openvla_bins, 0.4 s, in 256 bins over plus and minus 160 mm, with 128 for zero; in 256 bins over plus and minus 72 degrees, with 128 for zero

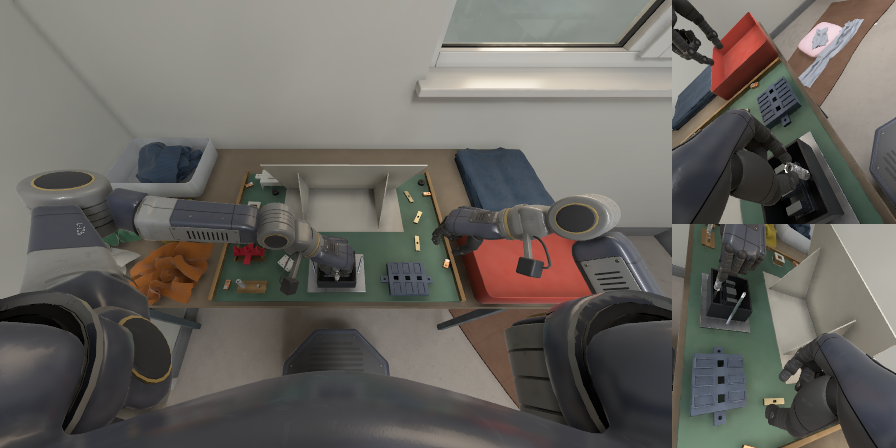R 267 52 539, 0 53 85, -82 -49 30, 18, tips 15 24 125, 16 70 126, 6 43 74, -10 40 66, -21 39 59. L 3 126 585, 0 52 85, -100 0 0, 2, tips 15 -35 124, 16 -59 126, 7 -45 63, -10 -43 56, -22 -42 51. Base. Head 0 58. Camera 1473, 0 -53 -85

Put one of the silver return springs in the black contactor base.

128 128 128 128 128 128 46 128 128 128 128 128 128 128 128 128 128 128 128 128 128 128 127 129 132 126 130 127 0 128 128 128 128 128 128 128 128 128 128 128 128 128 128 128 128 128 128 128 128
